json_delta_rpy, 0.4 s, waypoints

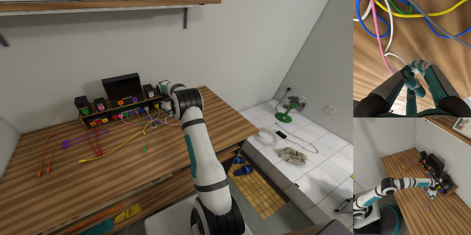R 739 -121 49, 1 -14 -99, 6 -99 14, 28, tips 0 28 100, 10 -3 146, 14 13 152, -14 13 152, -8 -3 147. Base. Camera 19 153 735, 67 -30 -68, -41 -91 0

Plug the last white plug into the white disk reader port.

{"arm": {"position": {"x": 1.4, "y": 3.2, "z": 29.5}, "rotation": {"roll": 0.0, "pitch": -0.9, "yaw": 6.1}, "grip": 0.08, "thumb": {"thumb_x": 0.0, "thumb_y": -0.1, "thumb_z": -0.8}, "index": {"index_x": -10.6, "index_y": 2.8, "index_z": -6.3}, "middle": {"middle_x": -16.0, "middle_y": -5.6, "middle_z": -6.2}, "ring": {"ring_x": 14.8, "ring_y": -5.3, "ring_z": -5.5}, "little": {"little_x": 9.6, "little_y": 1.9, "little_z": -5.3}}, "base": {"forward": -0.1, "left": -0.1, "turn_left": 0.0}}
